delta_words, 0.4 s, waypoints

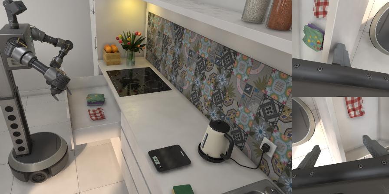R -653 965 1617, 28 91 29, 87 -37 33, 110. L -775 1050 1923, 47 88 3, -83 45 -32, 0. Base. Camera 1323, 3 50 87, 100 -6 0

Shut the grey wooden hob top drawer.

R right 1 down 1 tipaway 0 L right 59 down 1 away 22 tipaway 3 tipright 6 B500500500
